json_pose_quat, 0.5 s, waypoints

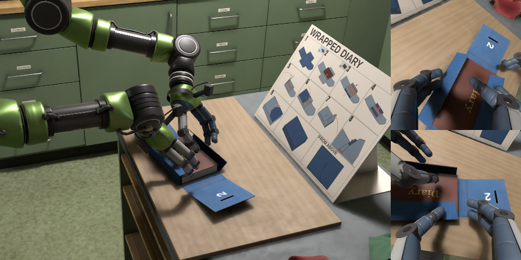R 480 -96 64, 57 2 -82, 36 -90 23, 41, tips 0 -30 146, 12 29 147, -12 29 146. L 552 -10 60, 28 -52 -80, -74 -65 16, 50, tips 0 34 145, 12 -33 146, -12 -34 146. Base. Camera 214 -1104 799, 24 82 -52, 96 -26 3
{"right": {"position": [0.480, -0.096, 0.064], "rotation": [0.056, 0.930, 0.212, 0.296], "gripper": 0.041, "thumb": [0.000, -0.030, 0.146], "index": [0.012, 0.029, 0.147], "middle": [-0.012, 0.029, 0.146]}, "left": {"position": [0.552, -0.010, 0.060], "rotation": [0.197, 0.875, -0.369, 0.245], "gripper": 0.050, "thumb": [0.000, 0.034, 0.145], "index": [0.012, -0.033, 0.146], "middle": [-0.012, -0.034, 0.146]}, "base": [0.000, 0.000, 0.000]}

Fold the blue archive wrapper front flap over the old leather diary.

{"right": {"position": [0.479, -0.097, 0.056], "rotation": [0.061, 0.929, 0.216, 0.293], "gripper": 0.047, "thumb": [0.000, -0.037, 0.147], "index": [0.012, 0.029, 0.146], "middle": [-0.012, 0.029, 0.147]}, "left": {"position": [0.541, -0.014, 0.060], "rotation": [0.205, 0.876, -0.366, 0.240], "gripper": 0.036, "thumb": [0.000, 0.035, 0.146], "middle": [-0.012, -0.022, 0.145]}}
